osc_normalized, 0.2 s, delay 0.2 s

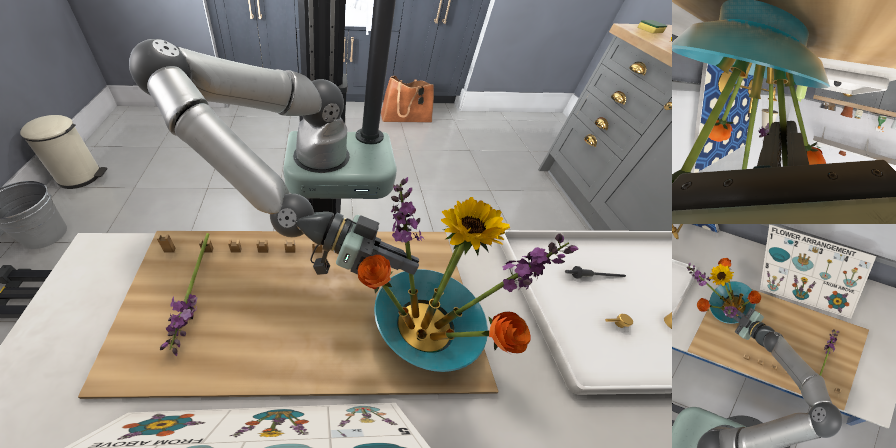R 517 163 130, 32 93 -20, -92 25 -30, 6. Camera 868 17 593, -69 3 -72, 1 100 3

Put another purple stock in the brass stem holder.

[0.000, 0.000, 0.000, 0.000, 0.000, 0.000, 0.41]
